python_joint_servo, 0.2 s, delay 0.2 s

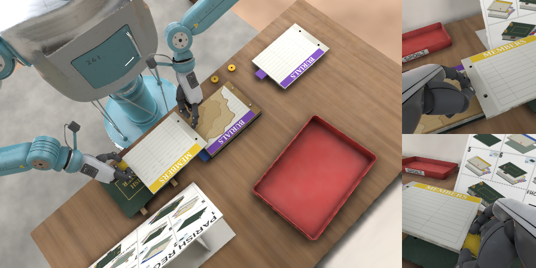R joints 50 67 -51 135 51 -49 74, 451 -151 875, -4 56 -83, 100 8 1, 15, tips 15 26 106, 17 67 107, 6 45 62. L joints 117 44 -115 140 48 -61 129, 424 76 891, -9 -48 -88, -97 -14 17, 0, tips 33 -78 94, 28 -109 122, 5 -40 64. Torso joints 212. Base. Camera 806 -39 1711, -32 13 -94, 61 79 -10
right.servo_j([0.874, 1.173, -0.890, 2.360, 0.887, -0.862, 1.283])
right.gripper.move(0.015)
right.move_thumb(0.015, 0.026, 0.106)
right.move_index(0.017, 0.067, 0.107)
right.move_middle(0.006, 0.045, 0.062)
left.servo_j([2.044, 0.775, -2.004, 2.444, 0.836, -1.066, 2.254])
left.gripper.move(0.000)
left.move_thumb(0.033, -0.078, 0.094)
left.move_index(0.028, -0.109, 0.122)
left.move_middle(0.005, -0.040, 0.064)
torso.move(0.212)
base.move(0.000, 0.000, 0.000)

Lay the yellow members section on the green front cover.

right.servo_j([0.802, 1.463, -0.900, 2.245, 1.273, -0.525, 0.888])
right.gripper.move(0.001)
right.move_thumb(0.019, 0.039, 0.101)
right.move_index(0.020, 0.055, 0.102)
left.servo_j([1.939, 0.417, -1.907, 2.300, 0.808, -1.170, 2.423])
left.move_thumb(0.033, -0.078, 0.095)
left.move_index(0.038, -0.097, 0.125)
torso.move(0.213)
